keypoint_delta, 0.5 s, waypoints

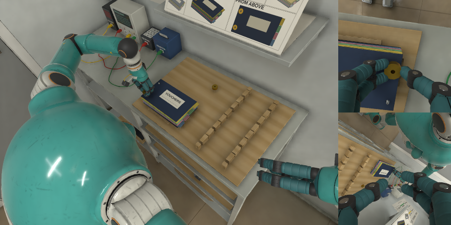R 127 422 147, -64 60 48, -74 -66 -16, 19, tips 0 -19 145, 12 18 146, -12 18 147. L -224 704 632, 0 100 0, -77 0 64, 15, tips 0 16 145, 12 -17 146, -12 -16 146. Base. Camera 786, -13 81 58, 99 16 0

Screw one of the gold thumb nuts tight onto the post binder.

R500500500504503501497497499t500499500i500500500m500500500 L501499501511499491489499509t500483492i500514495m500513495 B500500500
